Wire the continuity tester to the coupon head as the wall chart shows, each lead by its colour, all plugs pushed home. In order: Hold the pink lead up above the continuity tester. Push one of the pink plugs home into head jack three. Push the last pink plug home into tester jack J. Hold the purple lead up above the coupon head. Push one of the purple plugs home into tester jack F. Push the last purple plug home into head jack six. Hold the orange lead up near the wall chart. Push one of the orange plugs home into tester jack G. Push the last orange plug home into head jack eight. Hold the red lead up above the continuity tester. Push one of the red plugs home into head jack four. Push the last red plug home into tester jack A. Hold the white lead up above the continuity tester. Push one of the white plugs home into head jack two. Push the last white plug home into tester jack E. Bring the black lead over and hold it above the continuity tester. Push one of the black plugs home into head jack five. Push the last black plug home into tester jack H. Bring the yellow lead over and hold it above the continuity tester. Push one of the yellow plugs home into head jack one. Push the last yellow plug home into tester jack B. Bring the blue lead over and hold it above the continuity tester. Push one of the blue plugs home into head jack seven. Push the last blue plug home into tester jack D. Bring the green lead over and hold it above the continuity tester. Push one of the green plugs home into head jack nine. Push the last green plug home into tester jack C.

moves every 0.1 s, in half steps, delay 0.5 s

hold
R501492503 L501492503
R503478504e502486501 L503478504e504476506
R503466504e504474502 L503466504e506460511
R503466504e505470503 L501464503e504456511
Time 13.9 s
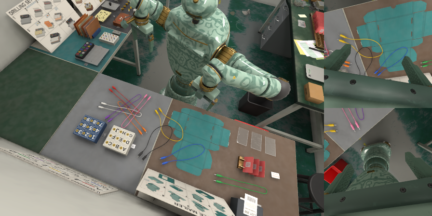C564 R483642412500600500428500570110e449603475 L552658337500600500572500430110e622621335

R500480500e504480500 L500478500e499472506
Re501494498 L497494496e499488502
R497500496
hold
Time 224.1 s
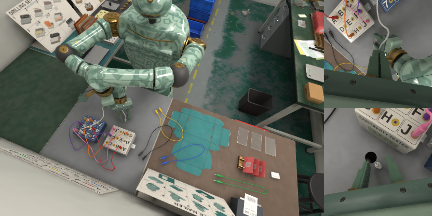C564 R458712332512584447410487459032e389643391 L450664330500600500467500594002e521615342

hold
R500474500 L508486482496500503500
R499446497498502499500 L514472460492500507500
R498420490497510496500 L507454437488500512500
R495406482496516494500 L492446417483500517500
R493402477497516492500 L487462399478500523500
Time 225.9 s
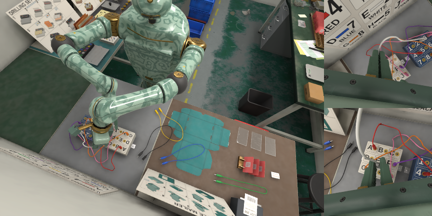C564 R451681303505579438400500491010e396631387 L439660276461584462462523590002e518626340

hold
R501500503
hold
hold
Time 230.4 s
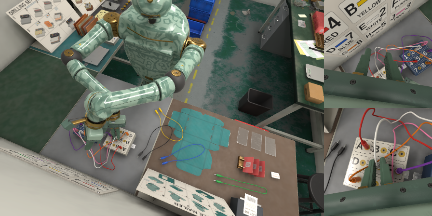C564 R451702301505578438400500493010e397644385 L435654281459582460462524589030e518623340

hold
hold
R499494506 L511502505501500498500
R499474522 L530504516504500495500
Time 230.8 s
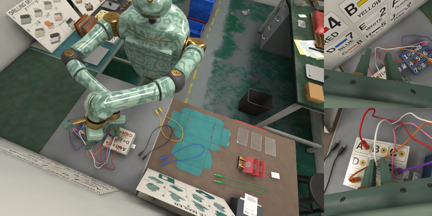C564 R451701301505578437400501493020e397644385 L435654281459582460462524589030e518623340

R498450541 L556510531506500492500
R496432560 L581522544510502487500
R483430574502502501500 L598528555516502485500e596502474
R458442580502508501500 L605532558517502483500e593498481
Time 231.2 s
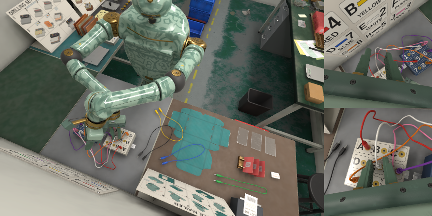C564 R451700302505578437400501493021e396643385 L437655282460583461462524589030e519623340

R434460580503512499500 L605532558517502482500e588496491
R413474577503516499500 L607532559517500482500
R403480576502518501500 L607532559517500482500
R399482574502518501500 L607532559518502480500
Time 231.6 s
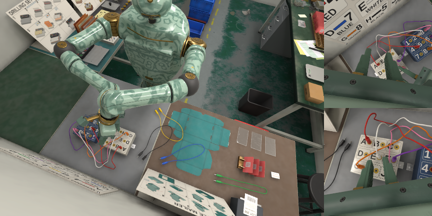C564 R448686316504577437400500494021e389634391 L455660292467589468464520591030e537622334

R399482574503520499500 L607532559518502480500
R399482574503520499500 L607532559517502482500
R400482572504520502500 L608532557517502482500
R403482570504518502500 L606530556517500482500
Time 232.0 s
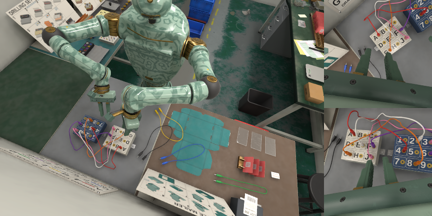C564 R429680332497578437400500505021e375629408 L477667304478595479467513593030e557621333

R416486562502516501500 L596536554517500483500
R438490548502514501500 L580550546513502486500
R461494531 L558572532510502489500
R482498511502504501500 L534594516508500493500
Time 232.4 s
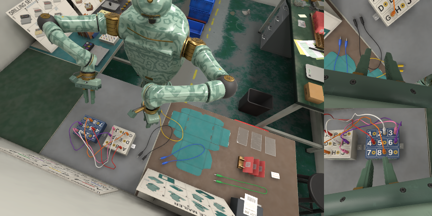C564 R410677346489578438402501518021e364629431 L498674315489599489469507595030e574622336

L514600507
L504590502
L499568502
L499540502
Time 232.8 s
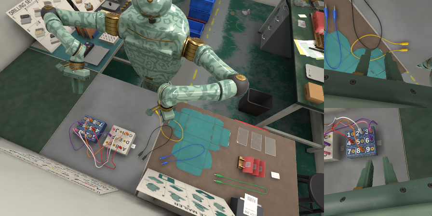C564 R396674357484579440404500526021e361632447 L516688325499600499470501596030e586627340

L500516500
hold
hold
hold
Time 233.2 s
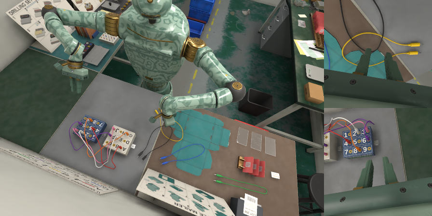C564 R395675356483579441404500527021e361632447 L516704325501600500470500595030e586637339

hold
hold
hold
hold
L500518504500508500483
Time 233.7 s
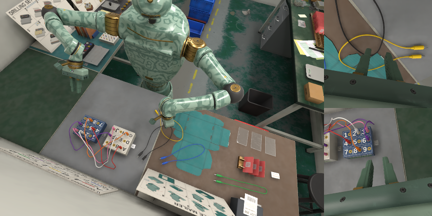C564 R395675356483579441404500527021e361632447 L516707325500600500470500595030e586638338

L500536509500514500500
L501548512500516500500
L501552512500516500500
L500544509499510502500
L500530504499504502500
L502520501
L500514500
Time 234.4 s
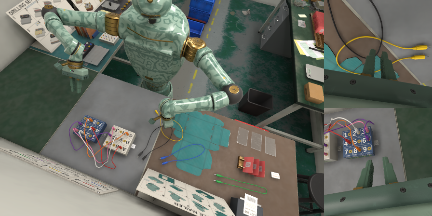C564 R395675356483579441404500527021e361632447 L516713327501600500478500598013e585641338

L500508500
hold
hold
L500502500500500500487
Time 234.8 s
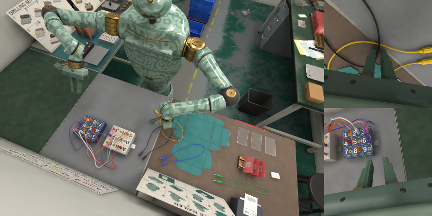C564 R395675356483579441404500527021e361632447 L517721328500600500483500599013e584644338

L500500500
hold
hold
hold
hold
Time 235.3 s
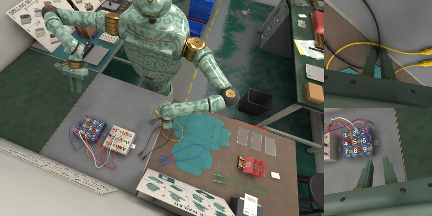C564 R395675356483579441404500527021e361632447 L517722328500600500483501599005e584645338

L498476499500498500500
L494454493499494502500
L486444478497480505500
L476446462497466507500
L469450448496456509500
R499500502 L463454438494450513500e484484492
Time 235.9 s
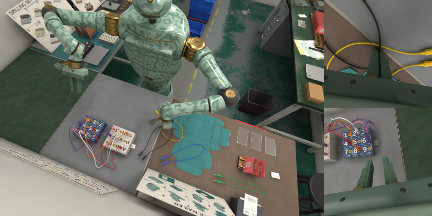C564 R395675356483579441404500527021e361632447 L516720327500600500483500598002e584644338

L462454436493446514500
L461452433493444514500
L461452433493444514500
L462454434493446514500
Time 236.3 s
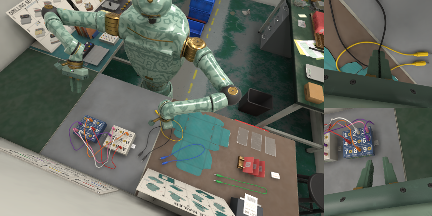C564 R396675356483579441404500527021e361632447 L513710321496600497465501594002e583640337

L462454434493446514500
L462454434493444514500
L462454434492444512500
L464452435492446512500
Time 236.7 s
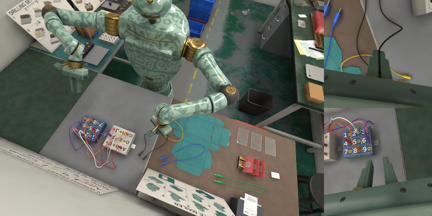C564 R395675357483579441404500527021e361632447 L504699307488599490430499572002e577638335

L468444441492452512500
L475432451495458511500
L481416465497470507500
L488402479496482505500
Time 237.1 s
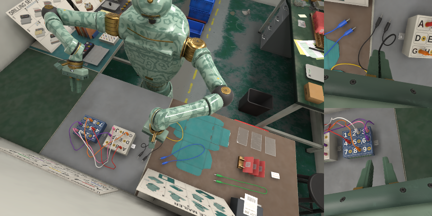C564 R395675356483579441404500527021e361632447 L496690292484597480407493537002e569636332

L495388491
L500380500
L501378507500498500500
L499380511502496501500
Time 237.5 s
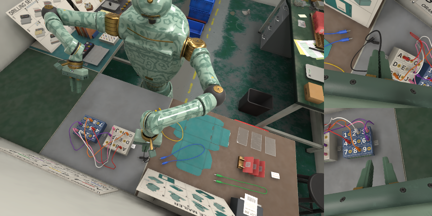C564 R395675356483579441404500527021e361632447 L489674279485595471401485502002e559630332

L501392522504492500500
L502412534506488501500
L502444547508482502500
L503472559510478502500
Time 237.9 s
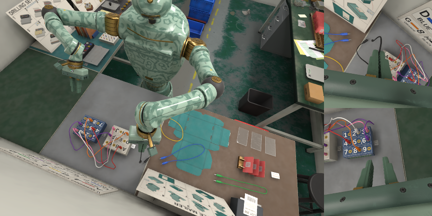C564 R395675356483579441404500527021e361632447 L489652278485594469401484499002e554616335

L503490570513472501500
R504500500500498500500 L499498579517466501500
R528502493500490500500 L488500583519460502500
R555506486500478500500 L478502585520458500500
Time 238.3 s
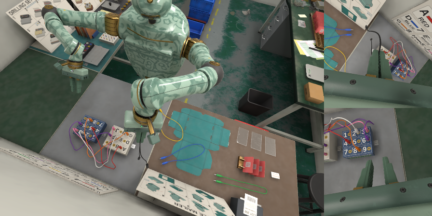C564 R395675356483579441404500527021e361632447 L489630284486595471402483490002e550605340

R584514475500466500500 L474502585521456499500
R607516470498456499500 L471502581521454499500
R618518469498452499500 L469502572516458499500
R623518469500450500500e523492418 L467504562514462498500
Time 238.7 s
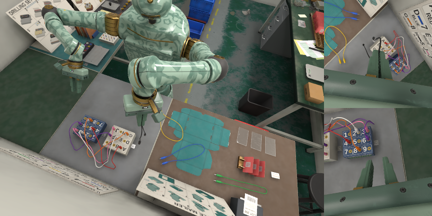C564 R396675356484579441403500526021e361632446 L488628299490597478407483467002e553602341

R621518468500450500500 L467516546512468497500
R621520468501450498500 L469532534511474496500
R620522470499450497500 L468552521510480498500
R613526471498452499500 L470560512507484499500
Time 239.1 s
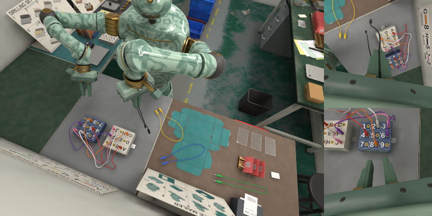C564 R416678351501579438400500499021e363631432 L482628317496599489424490436002e547600343

R587542479498464499500 L480550506503490499500
R561558489498476499500 L488534503500494500500
R530556497498486499500 L494520504
R509546500 L497514501
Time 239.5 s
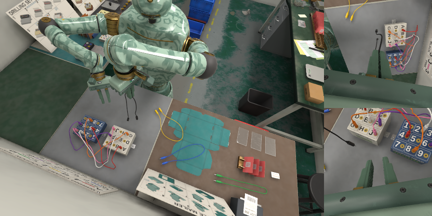C564 R442683344523579443407500463021e371631413 L474633326500600497440498420002e540604341

R502528501
hold
R499500502
hold
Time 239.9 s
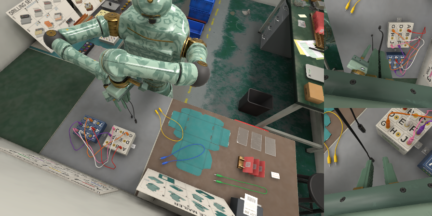C564 R459693340536579450419500442021e377638402 L470644327500600500446500416002e538610339

hold
hold
hold
hold
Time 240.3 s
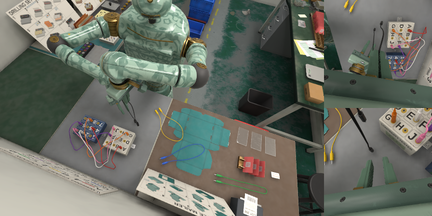C564 R460698340536579450419500441021e377640402 L470645327500600499446500416002e538610338

hold
hold
hold
hold
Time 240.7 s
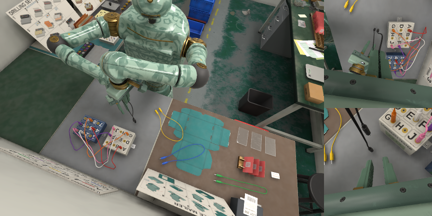C564 R460698340536579450419500441021e377640402 L470645327500600499446500416002e538610338

R514510493498500499513
R529522485496500498500
R541534479495500497500 L502500501
R547540475493500497500
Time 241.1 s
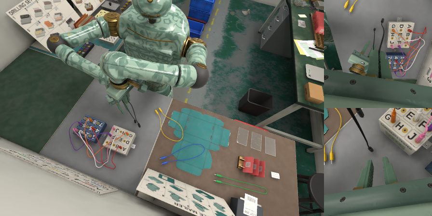C564 R460698340536579450419500441021e377640402 L470645327500600499446500416002e538610338

R540540477
R528536478496500500500
R518530480
R514522484498500499500
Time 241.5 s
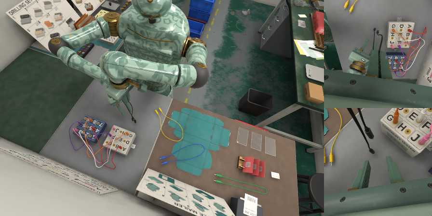C564 R465702337537577448419499441034e381644398 L470645327500600499446500416002e538610338

R508512493
hold
hold
hold
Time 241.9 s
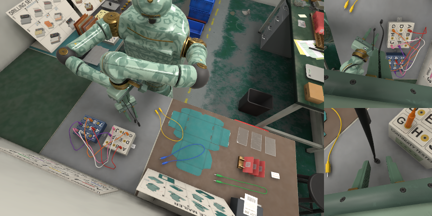C564 R472710331538575446419498441034e388651392 L470645327500600499446500416002e538610338

hold
hold
R502500501500500500466
hold
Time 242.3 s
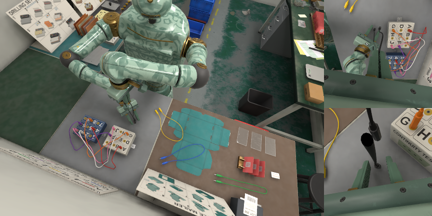C564 R473712330538575446419498441034e389653392 L470645327500600499446500416002e538610338

hold
R500498500
hold
hold
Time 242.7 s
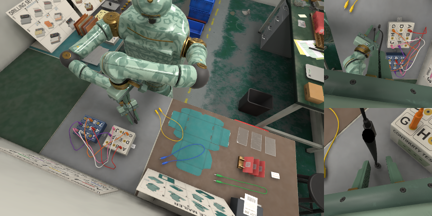C564 R473712330538575446419498441033e389653392 L470645327500600499446500416002e538611338

hold
hold
R495478502500502500500 L499478502
R483454503500504500500 L498456504
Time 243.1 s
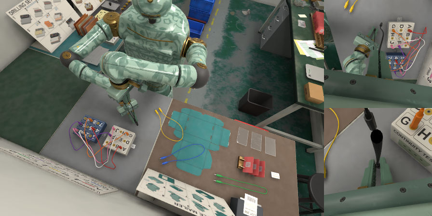C564 R473712330538575446419498441011e389653392 L470645327500600499446500416002e538611338

R458440505502508501500 L495444506
R435438507502512501500 L489442510
R421436507502514501500 L481444513
R417436508502516501500 L477448516
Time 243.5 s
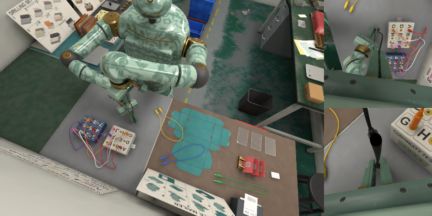C564 R472710330538575446419498441011e388652392 L470643327500600500446500416002e538609339

R417438508502518501500 L476458518
R417440508503516499500 L475470519
R412448499503518499500 L474498517
R411458487502518501500 L474526517
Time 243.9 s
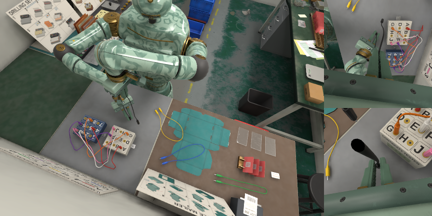C564 R460697331533575443415499448011e380642399 L468631328500600500446500416002e533601344

R408474475504520502500 L475558515e490542475
R406488465504520502500 L478582514e495564463
R405496458504520502500 L484598510e501568461
R408500457502520501500 L489600508e502572463
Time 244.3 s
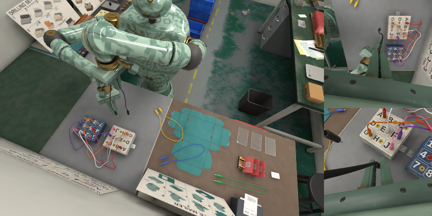C564 R444686333527576441409500458011e371634411 L463625332500600500446500416002e527597349

R419510465501518503500 L497592505e505568469
R436524472501516503500 L501582503e509558476
R464542483 L502560501
R486560496 L502542501
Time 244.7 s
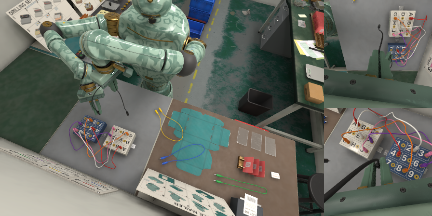C564 R421681325517578440404500473011e369633417 L457642335500600499446500416002e525609343

R497560501 L500526500
R501550503 L501518503
R501528503
hold
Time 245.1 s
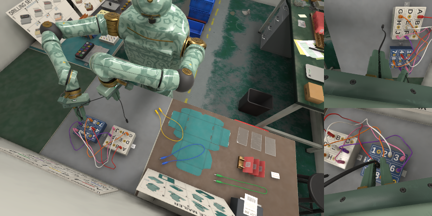C564 R407685319510579439401500483011e368635417 L457659335500600499446500416002e526622337

hold
R502498501
L500500500
hold
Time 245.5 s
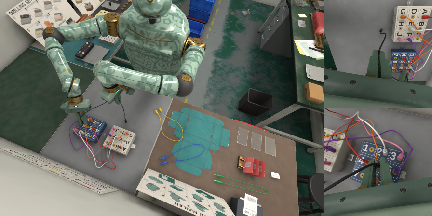C564 R406697318510579439401499483011e368641416 L457665335500600499446500416002e527625336

R502500501
R503508499
R502516496
R501516498
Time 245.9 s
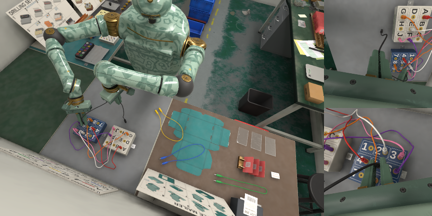C564 R406697318510579439401500483011e368641416 L457665335500600499446500416002e527625336

R500514500
R500514500
R500512500
R502508501
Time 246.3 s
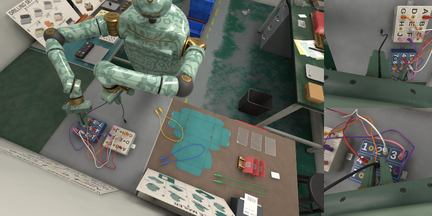C564 R407699318510579439401500483011e369642415 L457665335500600499446500416002e527625336

hold
hold
hold
R502508501
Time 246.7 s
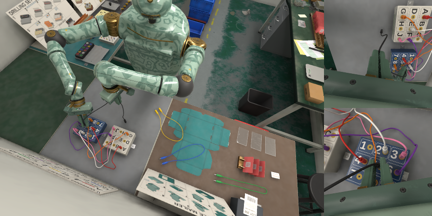C564 R407702318510579439401499483011e369643415 L457665335500600499446500416002e527625336

R502512501
R502516501
R502518501
R502522501
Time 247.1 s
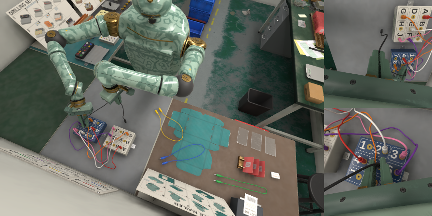C564 R407702318510578439401499483011e369643415 L457665335500600499446500416002e527625336

R502524501
hold
hold
hold
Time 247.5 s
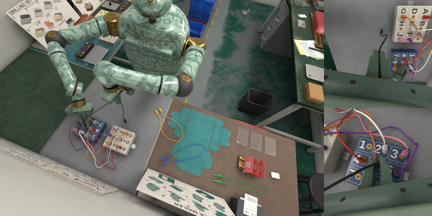C564 R407703318510578438401499484011e369644415 L457665336500600499446500416002e527625336

R502514501
R502508501
R502502501
R502498501
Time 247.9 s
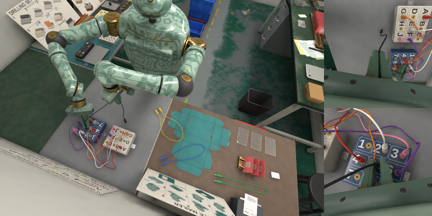C564 R407704318510578438401499484011e369645415 L457665336500600499446500416002e527625336

R502494501
hold
hold
R502494501500502500510
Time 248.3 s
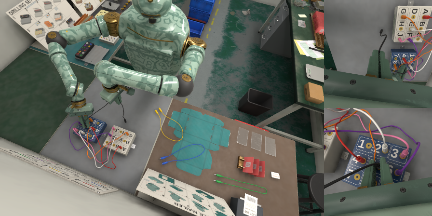C564 R407704318510578438401499484011e369644415 L457665335500600499446500416002e527625336

hold
R501496503500500500500
R499500502
R498490508
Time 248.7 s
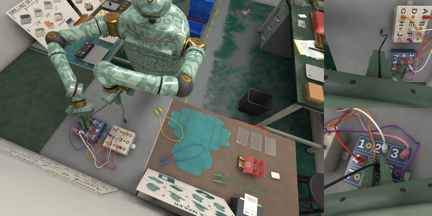C564 R407704318510579439401500483011e369644414 L456665335500600499446500416002e527625336

R499472522
R496448538
R492428554 L501498503
R498426570500498500500
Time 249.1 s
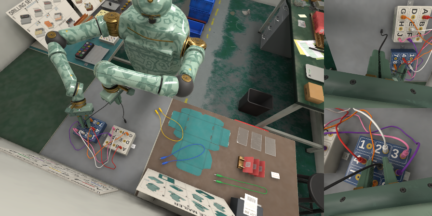C564 R407703318509579439401500484021e369644414 L457665335500600499446500416002e527625336

R513438581501496498500
R534458589501492498500
R554478596500490500500
R570492592500488500500
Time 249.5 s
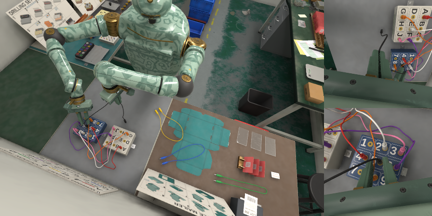C564 R406696323509579439401499484021e366639422 L457665335500600499446500416002e527625336

R576498582503486499500
R585504559503486499500e500490491
R591510532501486498500
R598516504503486499500
